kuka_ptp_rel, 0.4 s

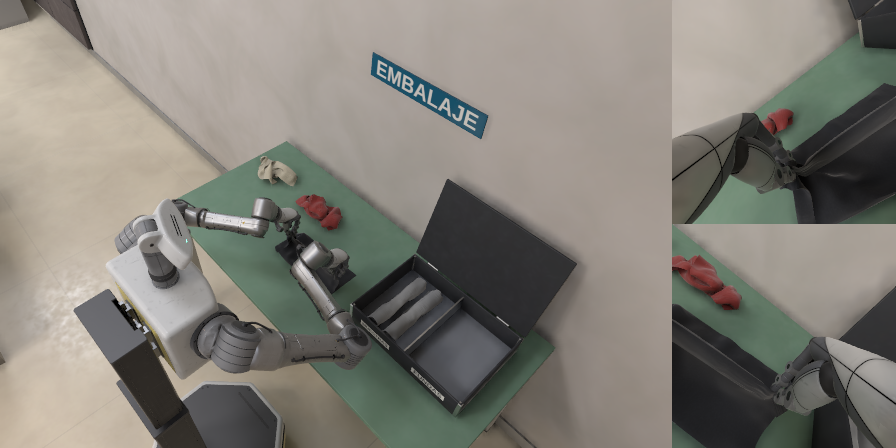R joints 48 29 -67 105 19 -86 79, 633 -32 101, 0 -1 -100, 100 0 0, 0, tips 17 44 135, 27 54 136, 7 54 137, -11 51 132. L joints 32 45 -48 113 22 -76 61, 636 223 100, 0 1 -100, -100 1 0, 0, tips 17 -42 135, 26 -56 136, 7 -58 135, -11 -52 132. Torso joints 792. Base. Camera -154 -811 1603, 47 47 -75, 72 -69 2

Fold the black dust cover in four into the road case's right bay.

R: PTP_REL {A1 0.39, A2 -1.69, A3 -0.61, A4 -8.05, A5 -0.20, A6 6.18, A7 -1.55}
L: PTP_REL {A1 1.40, A2 -2.86, A3 -1.00, A4 -8.30, A5 -0.49, A6 4.99, A7 -1.96}
